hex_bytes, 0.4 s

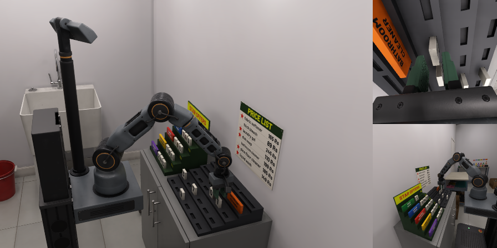R 183 868 1150, 0 100 1, -93 0 -35, 25. Base. Camera 978, 2 42 91, 100 -4 0

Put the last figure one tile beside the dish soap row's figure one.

8048008FC800800800BC1800800800
